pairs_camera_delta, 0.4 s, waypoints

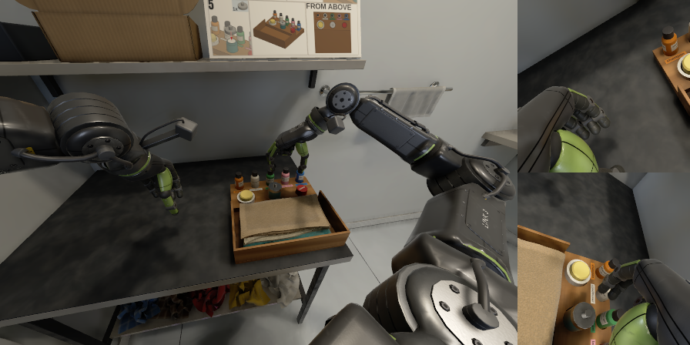R 83 -14 512, 0 81 59, -97 -14 19, 65, tips 15 7 124, 24 87 125, 6 87 125, -10 40 66, -21 39 60. L -192 65 397, 14 86 49, 31 43 -84, 46, tips 15 -16 124, 21 -77 125, 4 -78 125, -13 -78 122, -28 -80 109. Base. Head -33 35. Camera 444, 0 -81 -58

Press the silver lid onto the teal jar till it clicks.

R: position x=+55 y=-5 z=-51 rotation rx=-0.5 ry=+5.8 rz=+4.2 grip=+25 thumb thumb_x=+0 thumb_y=-11 thumb_z=+0 index index_x=+0 index_y=+11 index_z=+0 middle middle_x=+0 middle_y=+11 middle_z=+0 ring ring_x=+0 ring_y=+0 ring_z=+0 little little_x=+0 little_y=+0 little_z=+0 | L: position x=+0 y=+0 z=+0 grip=-1 thumb thumb_x=+0 thumb_y=+0 thumb_z=+0 index index_x=+0 index_y=-1 index_z=-1 middle middle_x=+0 middle_y=+0 middle_z=+0 ring ring_x=+0 ring_y=+0 ring_z=+0 little little_x=+0 little_y=+1 little_z=+0 | base forward=+0 left=+0 turn_left=+0.0 | head pan=+0.1 tilt=+0.0
